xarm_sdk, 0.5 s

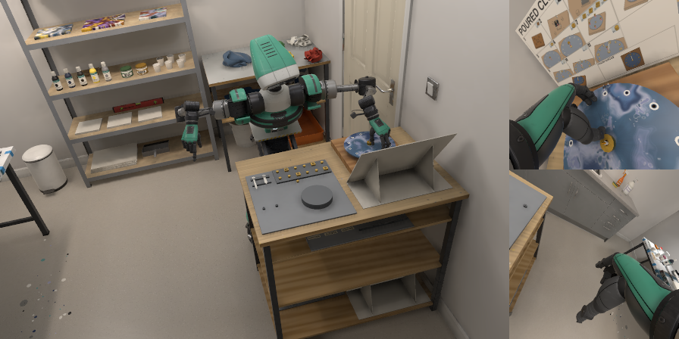R 400 -475 177, -1 0 -100, 94 -35 0, 70, tips 15 -12 123, 16 102 125, 6 44 74, -10 40 66, -22 39 60. L 535 393 80, -1 -1 -100, -94 -34 1, 56, tips 15 -16 124, 24 -87 125, 6 -87 125, -10 -40 66, -21 -39 59. Base. Camera 2097 -416 1246, -80 10 -59, 21 97 -12
right.set_servo_cartesian([400.0, -474.6, 177.3, -179.8, 0.3, 69.8])
right.set_gripper_position(621)
right.move_thumb(15.3, -12.0, 123.1)
right.move_index(15.5, 102.4, 124.8)
right.move_middle(6.3, 43.8, 74.2)
right.move_ring(-9.7, 39.8, 66.5)
right.move_little(-21.6, 39.1, 60.1)
left.set_servo_cartesian([534.7, 392.7, 79.7, 179.5, -0.2, -70.0])
left.set_gripper_position(498)
left.move_thumb(14.8, -15.6, 124.0)
left.move_index(23.8, -86.9, 125.1)
left.move_middle(6.1, -86.9, 125.2)
left.move_ring(-9.7, -40.4, 66.0)
left.move_little(-21.4, -39.5, 59.1)
base.move(0.0, 0.0, 0.0)

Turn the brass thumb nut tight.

right.set_servo_cartesian([399.8, -475.0, 177.2, -179.8, 0.3, 69.8])
right.set_gripper_position(618)
right.move_thumb(15.7, -11.6, 123.1)
right.move_index(15.4, 105.3, 123.7)
right.move_middle(6.2, 43.9, 73.9)
right.move_ring(-9.7, 39.9, 66.4)
right.move_little(-21.4, 39.1, 60.0)
left.set_servo_cartesian([534.7, 390.2, 79.4, 179.5, -0.2, -69.8])
left.set_gripper_position(613)
left.move_thumb(19.2, -2.3, 124.7)
left.move_index(23.7, -86.8, 125.0)
left.move_middle(6.0, -87.1, 125.2)
left.move_ring(-9.7, -40.6, 65.6)
left.move_little(-21.6, -39.0, 59.1)
base.move(-0.1, 0.1, 0.0)
